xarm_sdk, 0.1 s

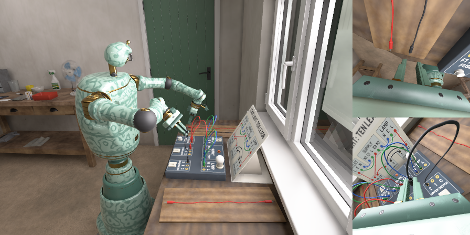R 475 -105 219, 69 -9 -71, -41 -87 -28, 11. L 442 335 96, -38 -2 -93, 1 -100 2, 26. Base. Camera 622 -1115 717, -17 91 -37, 98 16 -7
right.set_servo_cartesian([475.0, -105.5, 218.6, -158.5, -39.9, -39.3])
right.set_gripper_position(83)
left.set_servo_cartesian([441.7, 334.8, 95.7, 179.0, 22.2, 0.2])
left.set_gripper_position(199)
base.move(0.0, 0.0, 0.0)

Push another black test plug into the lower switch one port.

right.set_servo_cartesian([472.6, -57.3, 188.2, -171.0, -50.4, -13.9])
right.set_gripper_position(0)
left.set_servo_cartesian([442.3, 341.4, 85.9, 179.4, 24.0, 0.4])
base.move(-0.1, 0.0, 0.0)
